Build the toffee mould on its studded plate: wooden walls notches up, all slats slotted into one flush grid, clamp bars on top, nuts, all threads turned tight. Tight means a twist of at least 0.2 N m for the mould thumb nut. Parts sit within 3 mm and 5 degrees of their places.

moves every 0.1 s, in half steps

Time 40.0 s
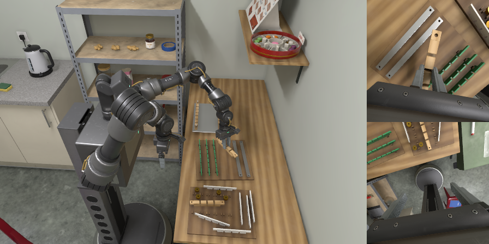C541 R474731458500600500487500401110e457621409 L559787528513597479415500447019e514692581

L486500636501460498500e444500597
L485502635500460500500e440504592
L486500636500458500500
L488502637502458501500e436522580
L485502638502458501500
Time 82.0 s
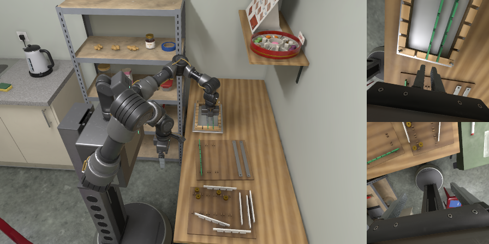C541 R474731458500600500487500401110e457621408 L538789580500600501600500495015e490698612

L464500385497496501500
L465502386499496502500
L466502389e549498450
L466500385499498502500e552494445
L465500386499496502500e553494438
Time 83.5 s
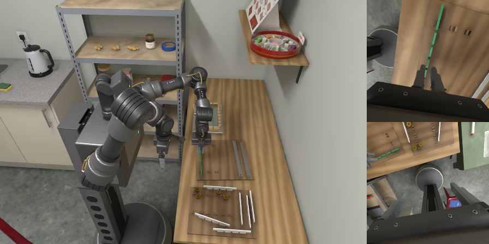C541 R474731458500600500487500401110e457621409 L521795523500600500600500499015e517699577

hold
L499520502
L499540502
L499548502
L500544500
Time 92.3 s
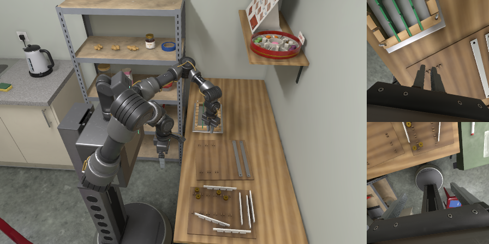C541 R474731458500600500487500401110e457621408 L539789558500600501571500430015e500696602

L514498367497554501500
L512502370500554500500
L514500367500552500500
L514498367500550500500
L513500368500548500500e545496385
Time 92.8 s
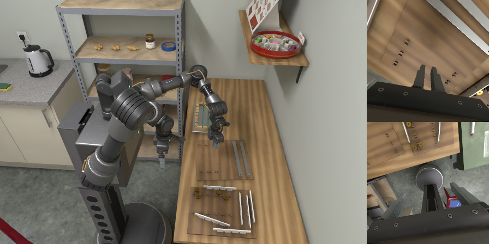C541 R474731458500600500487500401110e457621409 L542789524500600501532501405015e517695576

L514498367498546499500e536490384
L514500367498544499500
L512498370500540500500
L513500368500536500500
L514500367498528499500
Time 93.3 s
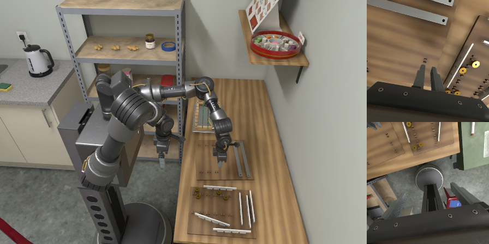C541 R474731458500600500487500401110e457621409 L546789494500600501499501400015e524695544

L514502375498520499500
L510506390
L507514414
L505520440
L505522464
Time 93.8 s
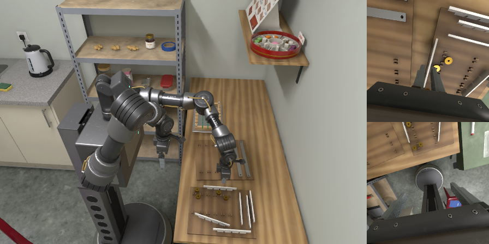C541 R474731457500600500487500401110e457621409 L549792467500600500490500400015e522699518

L503520483
L501512494
L500506500
hold
hold
hold
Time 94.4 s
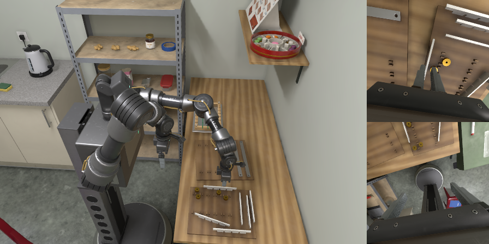C541 R474731458500600500487500401110e457621409 L549795466500600500490500400015e521701515

L500518500
L500538500
L500550500
L500544500
L500534500
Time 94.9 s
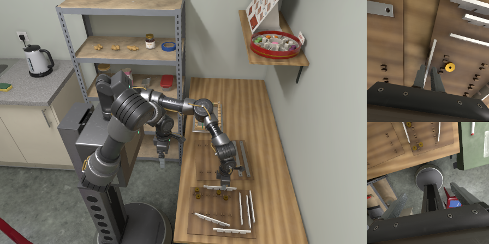C541 R474731458500600500487500401110e457621408 L549804466500600500490500400015e521707514

L500522500
L500510500
hold
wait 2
L500498500500500500485
hold
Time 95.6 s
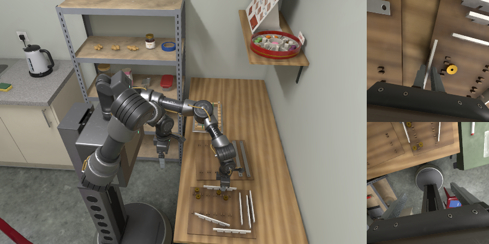C541 R474731458500600500487500401110e457621408 L549806466500600500490500400015e521710513

L500500500
hold
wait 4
L500488500
L500466500
L500442507e507452516
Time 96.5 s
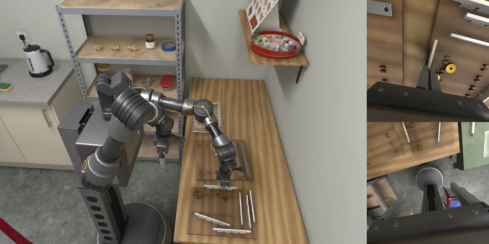C541 R474731458500600500487500401110e457621409 L549803466500600500490500400004e521708514

L497424521e508438533
L496428549e513440561
L496450581e514454590
L497476607
L496492616
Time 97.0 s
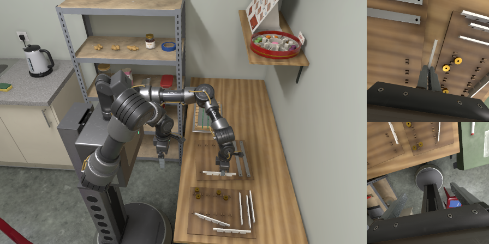C541 R474732458500600500487500401110e457621409 L548789481501600500490500400004e524695531

L496498616
L494500615
L494500615
L495498618
L496500616
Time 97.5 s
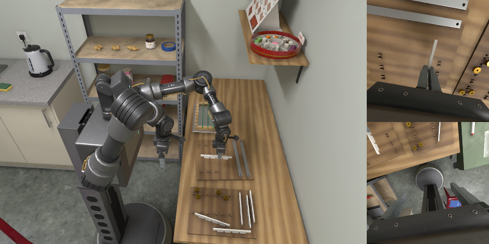C541 R474731458500600500487500401110e457621409 L547789510501600500490500400004e522693560

L496500616e473492593
L496500616e467490590
L495498614500498500500
L493500613
L496500616
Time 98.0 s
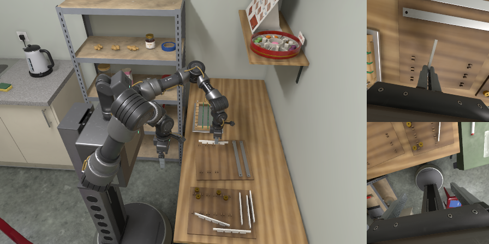C541 R474731458500600500487500401110e457621408 L545789540500600499491499400004e512692584

L496500616
L496500616
L495500614e453498563
L496500616e450494561
L496500616e450502556
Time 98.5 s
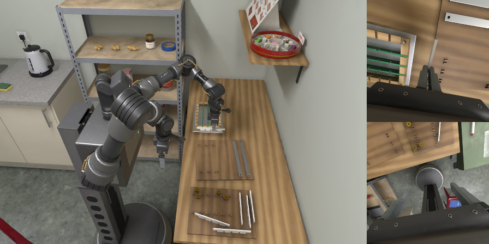C541 R474731458500600500487500401110e457621409 L544789569500600499491499400004e500692602

L496502616e452522553
L495508606
L495518590
L497526568
L499532541
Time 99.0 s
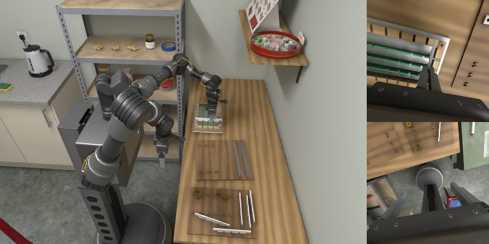C541 R474731458500600500487500401110e457621408 L543792595500600499491499400004e490697612

L499530521
L500522507e498520503
Re500500500 L501512503e499518502
L500504500
hold
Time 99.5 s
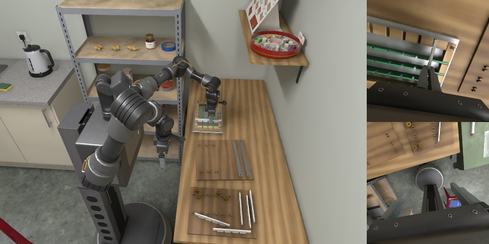C541 R474731458500600500487500401110e457621408 L543797597500600500491500400004e490701613

hold
hold
hold
hold
L498502499501498503500
L499504497501498505500
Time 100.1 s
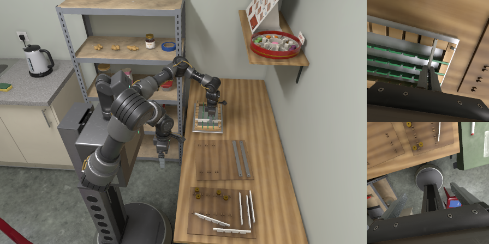C541 R474731458500600500487500401110e457621409 L543797597500600500491500400004e490701612

L501508498501500505500
L501510498
L500512500
L500512500
L500512500
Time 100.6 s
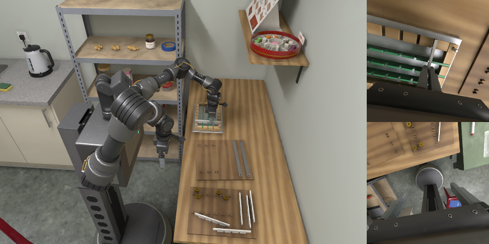C541 R474731458500600500487500401110e457621409 L543800597497600500492500400004e492702610

L500510500
L500508500
hold
L501502498
L501502498
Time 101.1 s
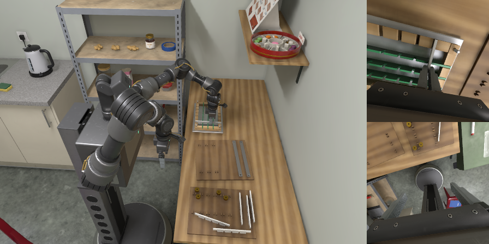C541 R474731458500600500487500401110e457621409 L543802597497600500491500400004e493703610

L500504500
L500506500
L500508500499500497500
L500508500
L497508501500500496500
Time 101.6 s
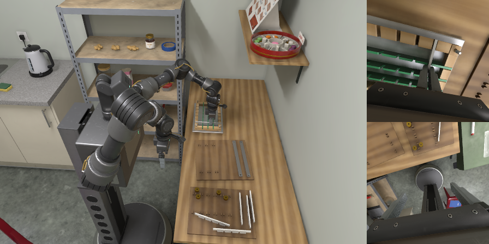C541 R474731458500600500487500401110e457621409 L543804597499600500491500400004e492704610

L498510499
L498508499499500497500
L500504500
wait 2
L500500500500500500500
hold
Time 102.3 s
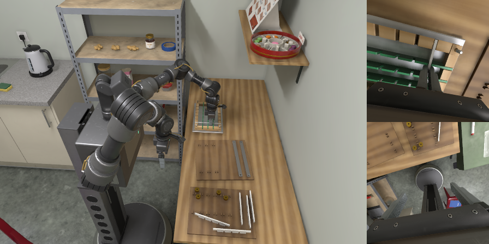C541 R474731458500600500487500401110e457621409 L543805597500600500491500400004e492705611

hold
hold
L500500500500500500511
hold
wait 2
L500498500
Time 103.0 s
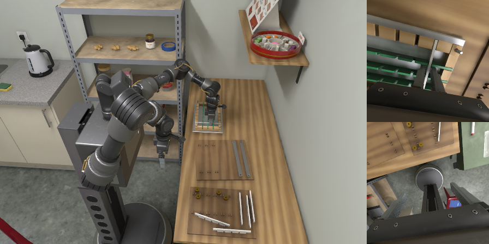C541 R474731458500600500487500401110e457621409 L543805597500600500491500400015e492705611

L500480500
L498458499
L492436498
L478424494
L447430487500498500500
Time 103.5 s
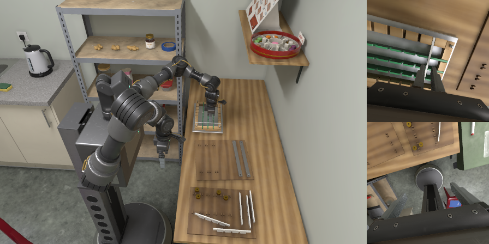C541 R474731458500600500487500401110e457621409 L541794597500600500491500400015e488700614

L416450480500496500500
L396476475499494502500
L393490473499494502500
L400500476499494502500
L415502479
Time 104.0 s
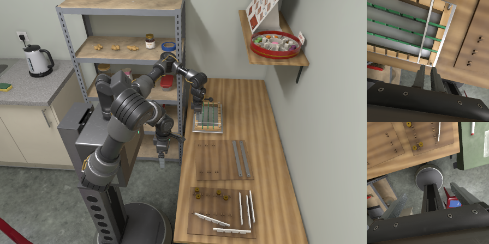C541 R474731458500600500487500401110e457621409 L517787591501600500496500400015e471700625

L434502482499496502500
L450500486
L467500492
L480500495
hold
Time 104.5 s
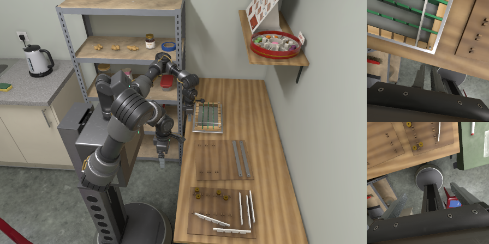C541 R474731458500600500487500401110e457621408 L506787588501600500497500400015e464702628

L497500498
hold
hold
B500500499
B500500494
L500500500 B500500487
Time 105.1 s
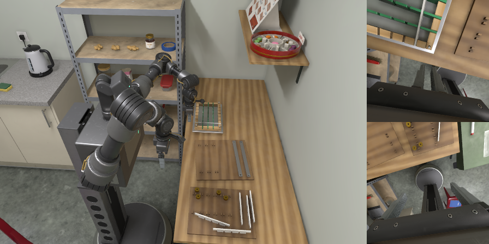C541 R474731457500600500486500401110e457621408 L506787587500600499497499400015e465702628

B500500478
B500500470
L502498497 B500500462
R499500497 B500500456
B500500449
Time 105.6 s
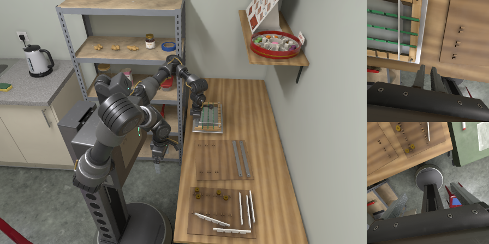C541 R471731449500600500474500403110e449621403 L519787573500600500484500401015e481702620

B500500443
L501500498 B500500437
B500500432
B500500428
L498500499500502500500 B500500423
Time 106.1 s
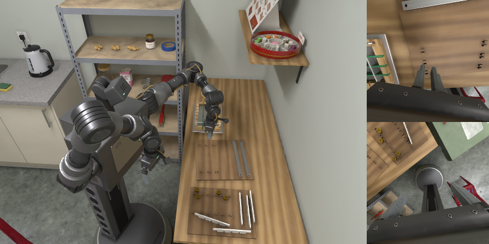C541 R462731433500600500452500412110e431621394 L539787543500600500461500408015e512702598

R498500499 B500500419
B500500417
B500500414
L501498498 B500500412
Le500492496 B500500412
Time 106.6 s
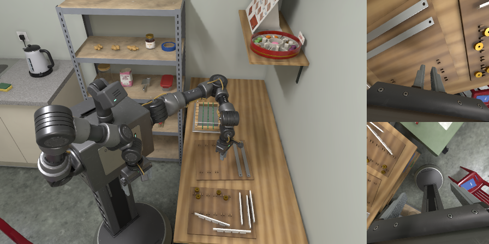C541 R448731419500600500430500429110e405621390 L552787504500600500437499422015e543702561

B500500411
B500500410
L497500501 B500500412
B500500415
B500500417
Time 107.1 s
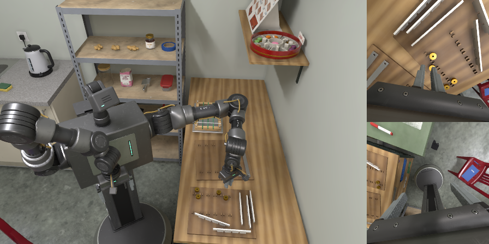C541 R426731408500600500410500457110e378621394 L552787452500600500415499448015e562701513

B500500421
B500500424
B500500428
B500500434
L501500503 B500500439
